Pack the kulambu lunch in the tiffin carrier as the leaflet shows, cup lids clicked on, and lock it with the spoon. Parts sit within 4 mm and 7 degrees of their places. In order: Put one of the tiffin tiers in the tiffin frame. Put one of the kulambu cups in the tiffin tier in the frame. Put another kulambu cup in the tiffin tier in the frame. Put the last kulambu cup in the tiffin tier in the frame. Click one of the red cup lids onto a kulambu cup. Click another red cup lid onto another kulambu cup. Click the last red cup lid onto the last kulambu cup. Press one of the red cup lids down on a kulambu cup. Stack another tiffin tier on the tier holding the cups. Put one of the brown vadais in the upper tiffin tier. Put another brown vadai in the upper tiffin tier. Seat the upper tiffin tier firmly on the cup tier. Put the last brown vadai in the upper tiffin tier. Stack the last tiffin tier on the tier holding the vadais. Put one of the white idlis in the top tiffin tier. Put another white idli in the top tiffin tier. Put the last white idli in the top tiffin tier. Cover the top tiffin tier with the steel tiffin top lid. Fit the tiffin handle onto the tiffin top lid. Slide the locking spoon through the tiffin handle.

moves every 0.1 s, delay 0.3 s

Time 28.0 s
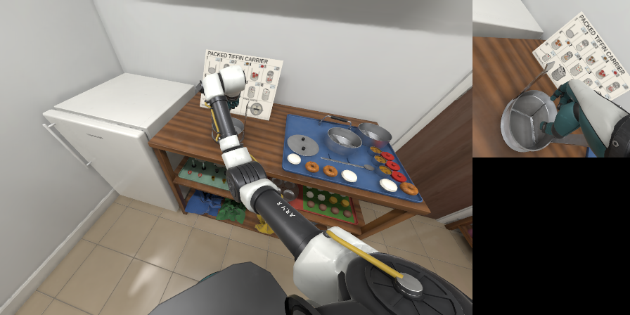C547 R496593401506600505489496599034t515513624i515581625m506544574r490540566l479539559e511590309 E475540

R537456507501509502500
R541460506501509502500
R545464506501510502500
R547468505501511502500
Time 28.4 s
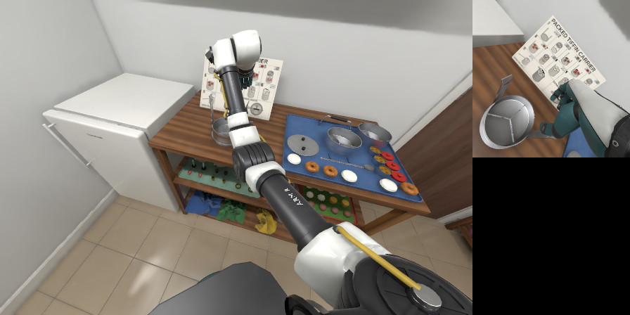C547 R508572404504600506501494600035t515512624i515581625m506544574r490540566l479539559e514577316 E475540

R550472504501511502500
R552475502502511502500
R553479501502511502500
R554482501502512503500
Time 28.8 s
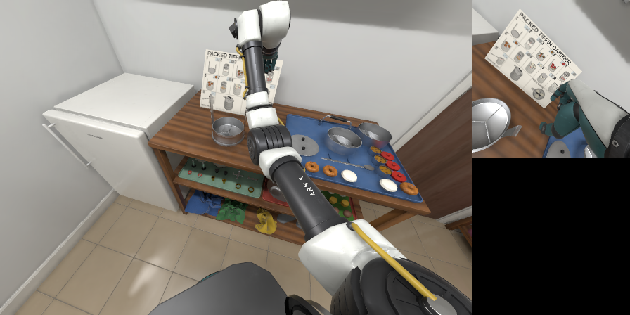C547 R527558407501600506516494598035t515512624i515581625m506544574r490540566l479539559e523566322 E475540

R556485499502512503500
R556488498502512502500
R557491496502513502500
R556494495501513502500
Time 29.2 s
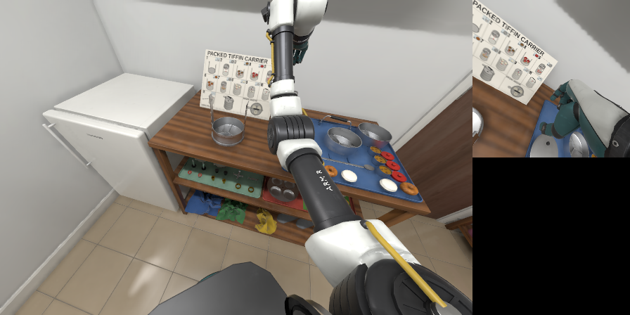C547 R550550408498600509533492594035t515512624i515581625m506544574r490540566l479539559e535560324 E475540

R556496494501513503500
R556497493502513503500
R556500491502512502500
R556503489502512502500
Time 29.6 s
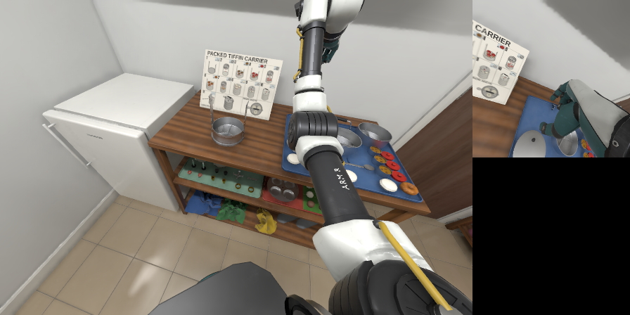C547 R570548407497599511547492588035t515512624i515581625m506544574r490540566l479539559e547556324 E475540

R555506488502513502500
R555508487502513502500
R554510486502512502500
R552512485501512503500
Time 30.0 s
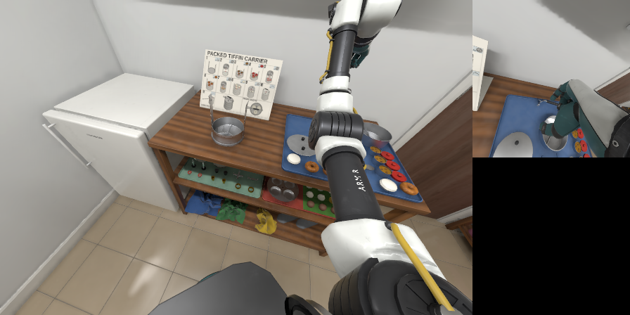C547 R597549404495599514565493576035t515512624i515581625m506544574r490540566l479539559e560555322 E475540

R552514484501512503500
R551517482502512502500
R549520481502511502500
R548522480502511502500
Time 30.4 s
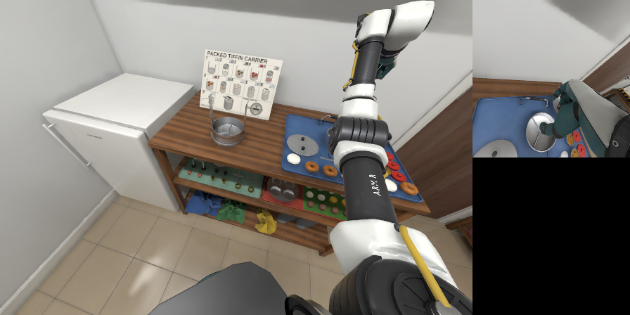C547 R620555399493598517578495563035t515512624i515581625m506544574r490540566l479539559e571555318 E475540

R546525480501511502500
R544528479501510502500
R541532478501510502500
R538534477501509501500
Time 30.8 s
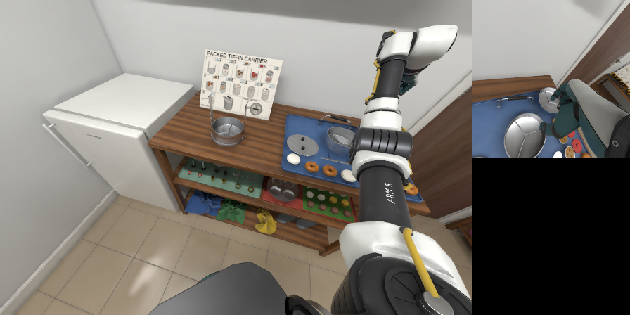C547 R639563393493598520586496551035t515512624i515581625m506544574r490540566l479539559e583558312 E475540

R532537479501508501500
R526537481502507501500
R520537483501507501500
R514535485501506501500
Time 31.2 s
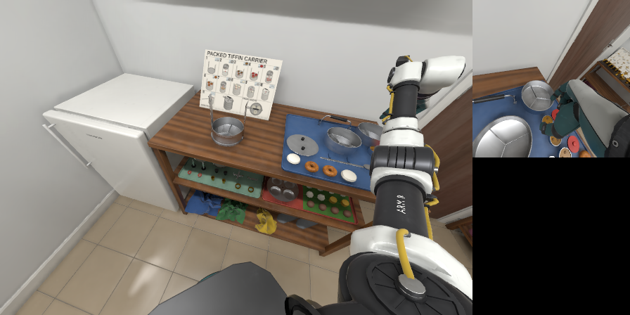C547 R658579384493597522593498537035t515512624i515581625m506544574r490540566l479539559e594562303 E475540

R509535488501505501500
R506531489500503501500
R502527491500503501500
R499517494
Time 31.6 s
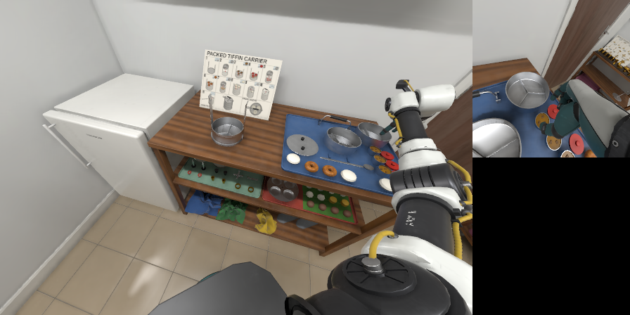C547 R667595379494597525596499528035t515512624i515581625m506544574r490540566l479539559e604566291 E475540

R498507495
hold
hold
hold
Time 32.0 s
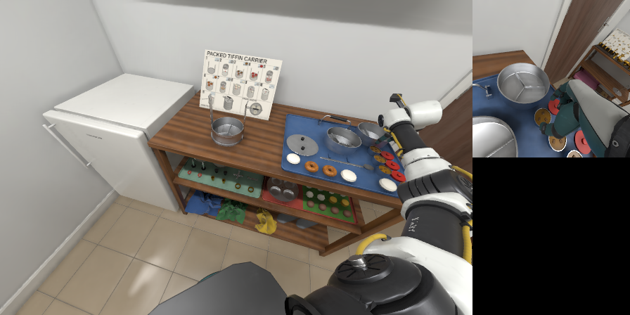C547 R668605377494597525597500525035t515512624i515581625m506544574r490540566l479539559e607567286 E475540

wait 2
R497507497
R496516497
R496521496
R497519496
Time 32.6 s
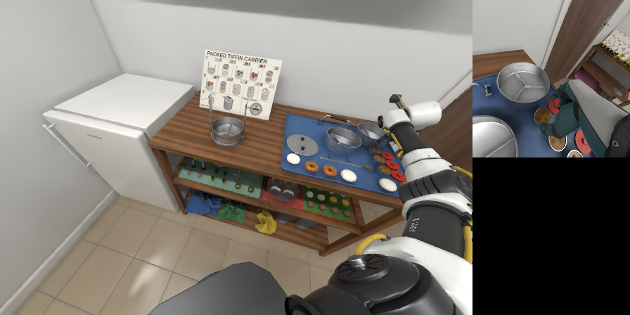C547 R668605377494597525597500525035t515512624i515581625m506544574r490540566l479539559e607567286 E475540

R497516496
R497513497
R498509497
R498506497
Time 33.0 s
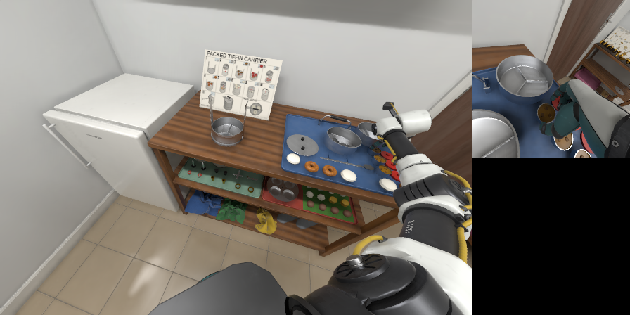C547 R668612377494597525597500525035t515512624i515581625m506544574r490540566l479539559e606570286 E475540

hold
R498499496
hold
hold
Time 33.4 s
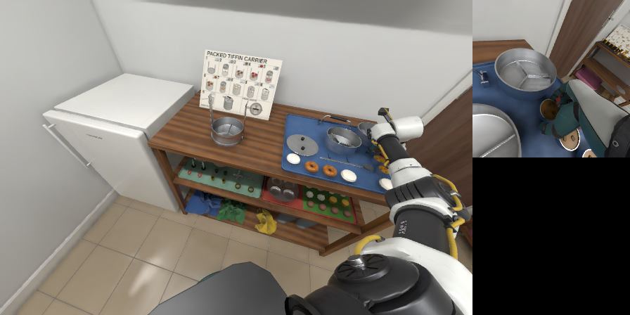C547 R667619377493597525597500525035t515512624i515581625m506544574r490540566l479539559e605574287 E475540

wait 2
Rt500506500i500495500
hold
Ri500495500
Rt500504500i500495500
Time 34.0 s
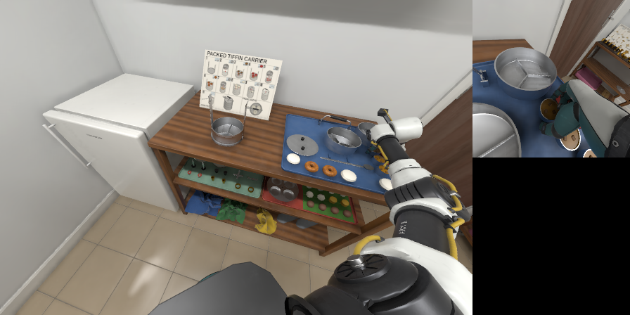C547 R667619377494597525597500525035t515512624i515581625m506544574r490540566l479539559e605574286 E475540

Rt500499500i500499500
Rt500503500i500496500m500500499
Rt501508499i501492499m500500497r500500497l500501498
Rl501500497
Rt500510499i501490499m500500497r500500497l501500497
Rm500500497r500500497l501501497
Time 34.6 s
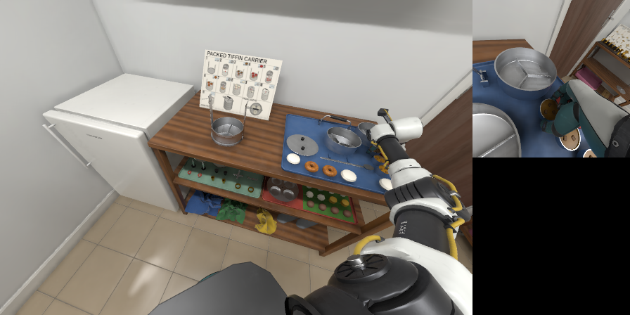C547 R667619377494597525597500525027t515517624i515576626m507544574r490540566l479539559e605574286 E475540

Rm500500497l501500497
Ri501491498m500500497r500500497l500500498
Rm500500497r500501497l500500498
hold
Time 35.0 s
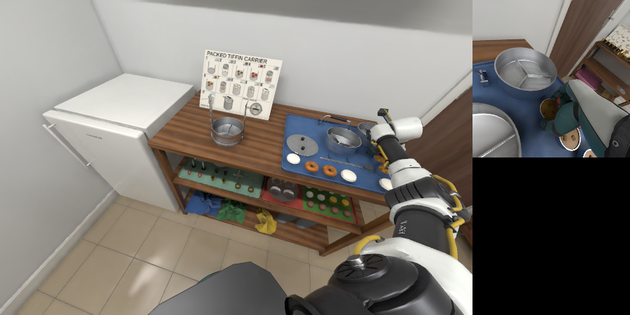C547 R667619377494597525597500525026t515518625i515575626m507544570r490540561l479540555e605574286 E475540

R499496497m500500497r500501498l500501498
R499486497
R496474498
R487463503t501509499m500501498r500501499l500501499
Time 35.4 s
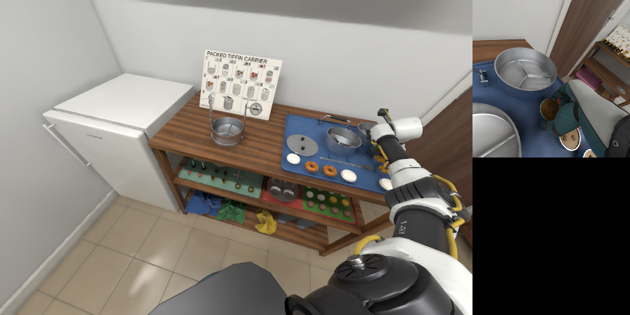C547 R667619377494597525597500525026t515518625i515575625m507544566r490541558l479540553e605574286 E475540

R476459509
R465460514
R459464517t501510498r499501499l500501499
R455468518
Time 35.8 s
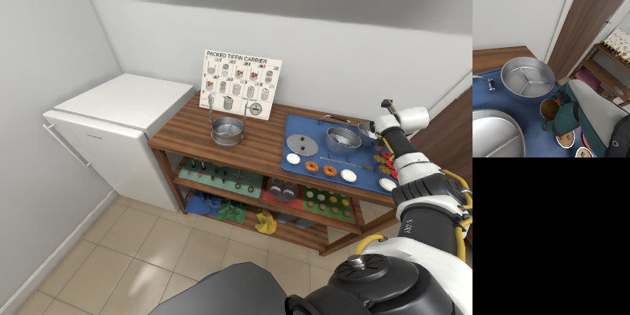C547 R664608379494597525597500525026t515518625i515575625m507544564r490541557l478541552e606570286 E475540

R453470518
R453472517500499500500
R452472516
R451474515500497500500
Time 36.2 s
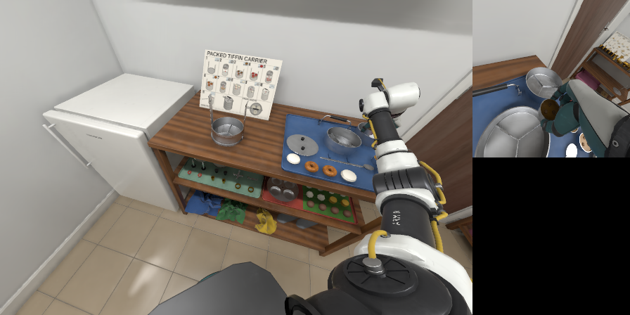C547 R648594387494597525597500525026t515518624i515575625m507545563r490542556l478542551e599573294 E475540

R450475515500495500500
R449477514500493500500
R449478513500492500500
R449479512500492500500
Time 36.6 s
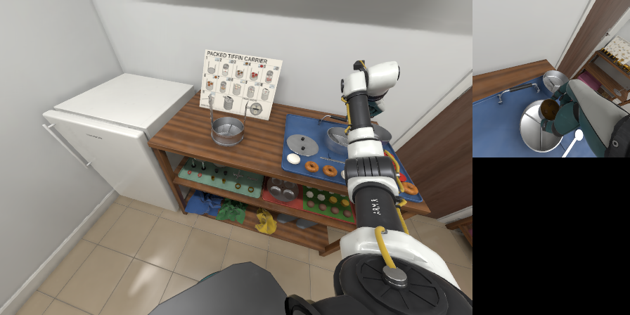C547 R628584395493597525596500528026t515519624i515575625m507545563r489542556l478542551e586575305 E475540

R448479512500492500500
R447481511500491500500
R447482510500490500500
R446484508500490500500
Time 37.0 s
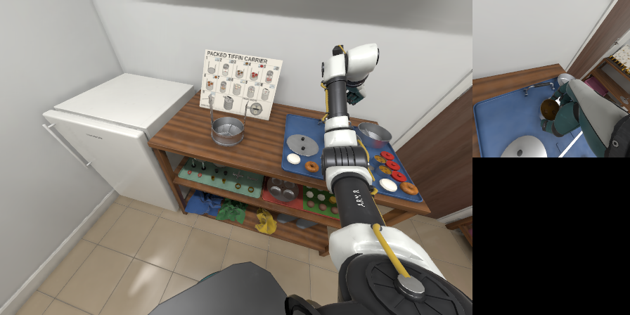C547 R606575401490597524592500538026t515519624i515575625m507545563r489542556l478542551e573574314 E475540

R446485507500490501500
R445486507500490501500
R445487506500490500500
R444489505501490500500
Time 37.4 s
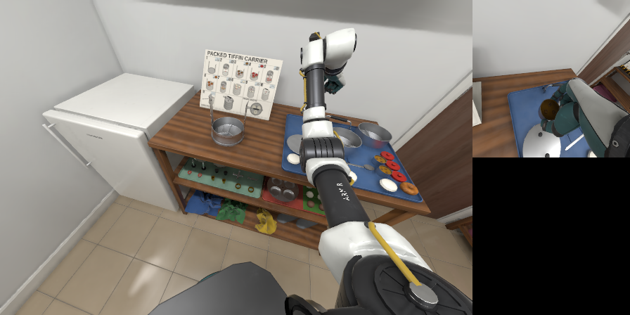C547 R584569406487597522586500551026t515519624i515575625m507545563r489542556l478542551e559572319 E475540

R444490503501490500500
R445492502500491500500
R444495501500491500500
R443498500500492501500
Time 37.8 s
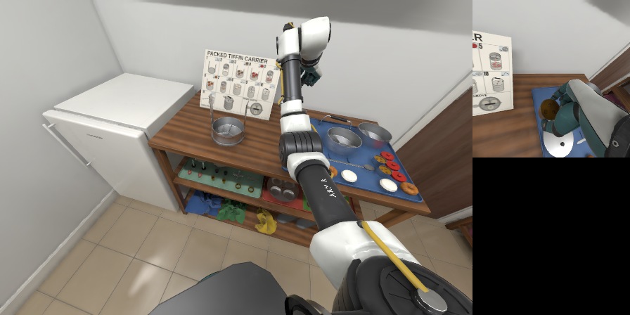C547 R561564409484597521578500563026t515519624i515575625m507545563r489542556l478542551e544570322 E475540

R443499499500493501500
R443502498500493500500
R444506496500494500500
R445512495500496500500
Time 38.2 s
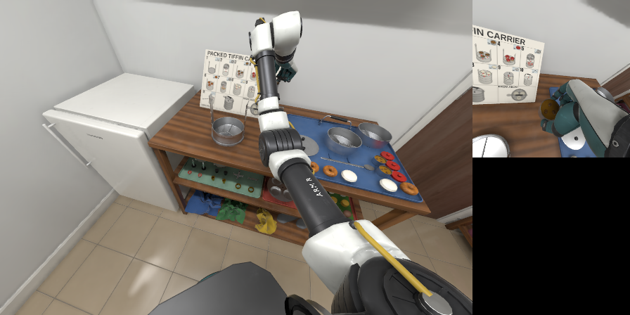C547 R537563410481597518570500572026t515519624i515575625m507545563r489542556l478542551e531569322 E475540

R446517494
R450523493501499500500
R454528492
R461536491
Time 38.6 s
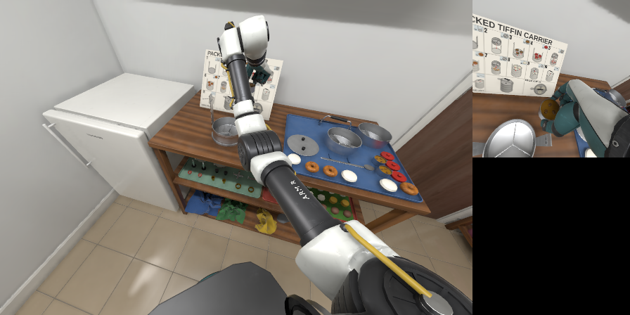C547 R514568409480597516564500577026t515519624i515575625m507545563r489542556l478542551e517570319 E475540

R469542492
R479545493
R487542495
R494535496
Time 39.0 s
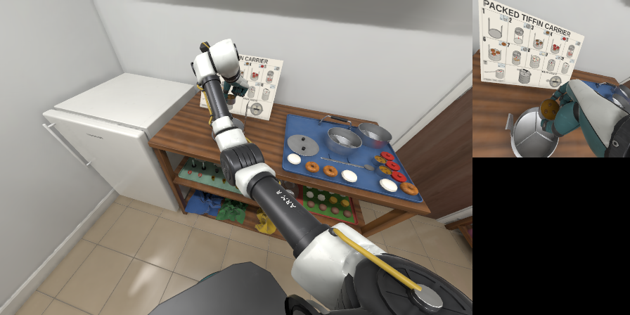C547 R496582406480597517564499577026t515519624i515575625m507545563r489542556l478542551e506576313 E475540

R498525498
R500512498
R500503498
hold
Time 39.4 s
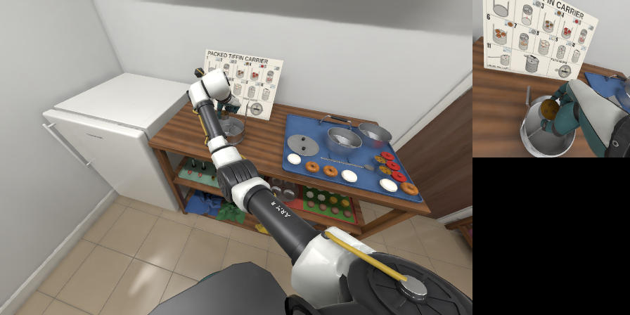C547 R491599405480597517564499577026t515519624i515575625m507545563r489542556l478542551e504587308 E475540

hold
hold
R497505504
R494513508
R495518506
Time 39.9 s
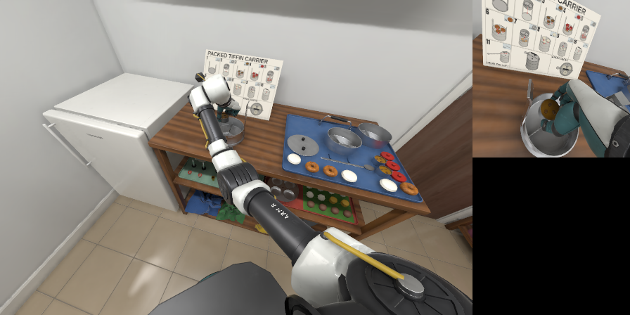C547 R491601405480596517564500577026t515519624i515575625m507545563r489542556l478542551e505589307 E475540

R497519502
R499519499
R500516498
R500513498
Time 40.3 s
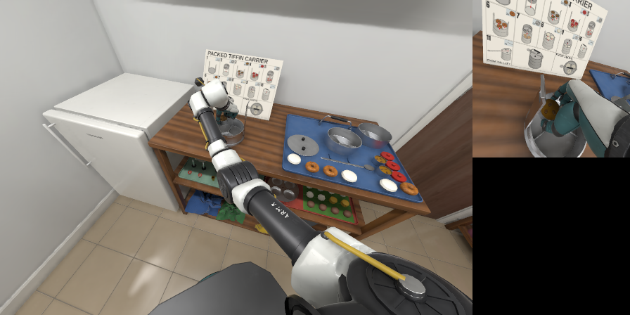C547 R490607408480597517564500577026t515519624i515575625m507545563r489542556l478542551e505588307 E475540

R500511499
R500508499
R500505498
R500502498
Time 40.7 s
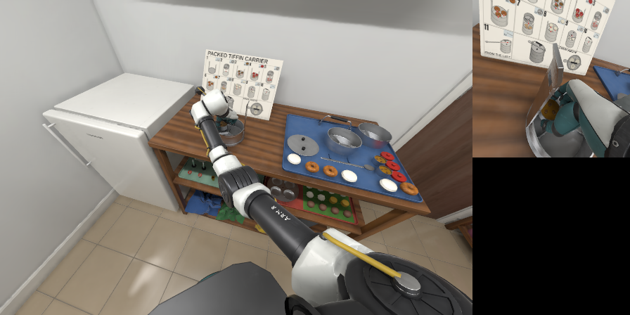C547 R490615408480597517564500577026t515519624i515575625m507545563r489542556l478542551e505591306 E475540

hold
hold
hold
hold
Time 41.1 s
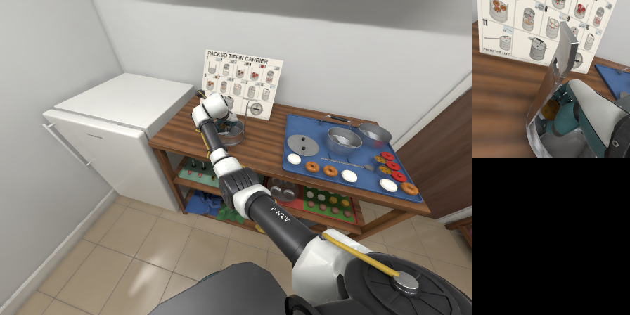C547 R490617408480597517564500577026t515519624i515575625m507545563r489542556l478542551e506592305 E475540

Rt500505500i500495500
Rt499500500i500499500
Rt500498500i500502500
Rt500496500i500504500
hold
Ri500502500m500500501r500500501l500500501
Rm500499505r500500503l500498504
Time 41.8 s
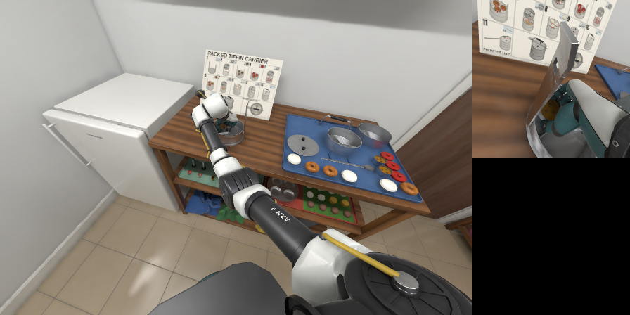C547 R490617408480597517564500577028t515517624i515576625m507545563r489542556l478542551e506592305 E475540

Rm500498507r500499504l500499503
Rm500499507r500498507l501499504
Rm500500506
Rr500500504l501498504
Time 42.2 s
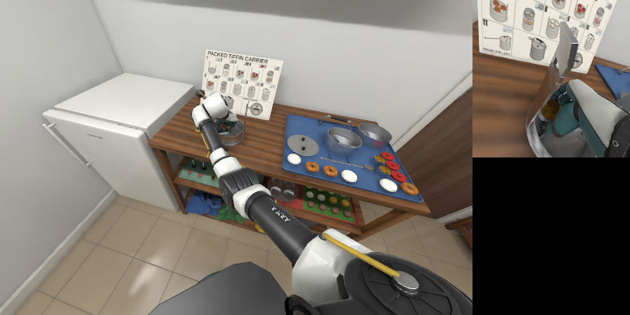C547 R490617408480597517564500577032t515514624i515579625m507544566r490542558l478541553e506592305 E475540

Rm500500503r500500502
Rr500500502l501499503
R499492499
R499481499
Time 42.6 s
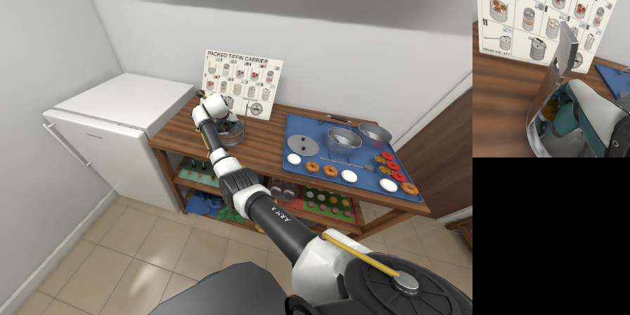C547 R490617408480597517564500577032t515514624i515579625m507543573r490540564l478539557e506592305 E475540

R500467499500500499500t500498500i500502500
R502456499
R507448502499501498500
R516448506497501498500
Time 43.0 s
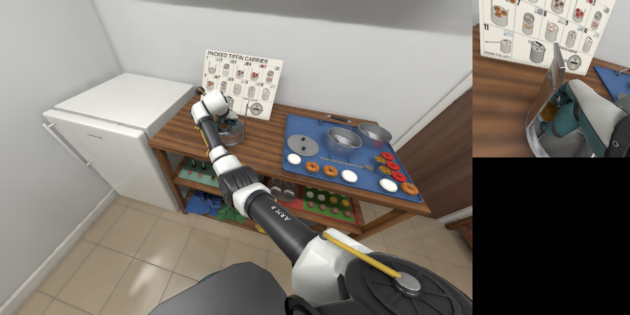C547 R490613408480597517564499577032t515514624i515579625m507543574r490540566l479539559e505591306 E475540

R526452510496502497500
R535459511496502496500
R542466509496502496500
R547472507495503496500
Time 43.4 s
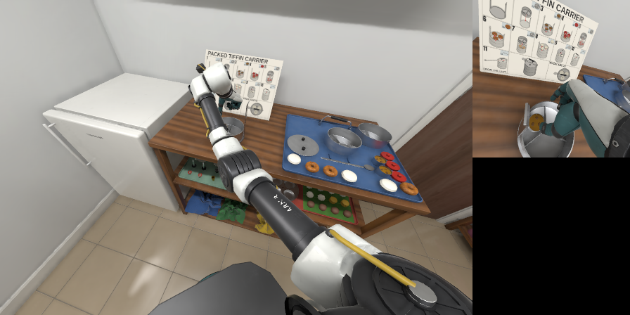C547 R495593410483597515565500576035t515512624i515581625m507543574r490540566l479539559e505580311 E475540

R550478505495503495500
R552482503495503495500
R552488499495503495500
R553491496494503495500
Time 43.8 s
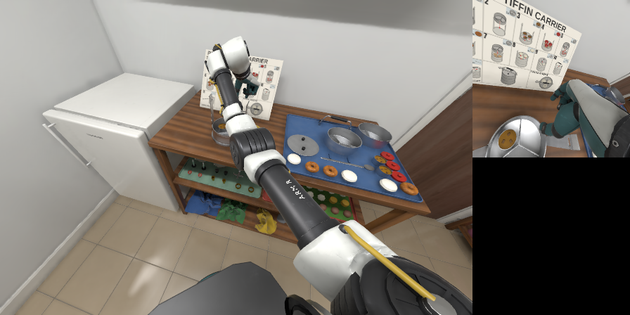C547 R513580414489599508568501573035t515512624i515581625m507543574r490540566l479539559e512567318 E475540

R554494493494503494500
R553496491494503494500
R553499487494504494500
R552502485494504494500
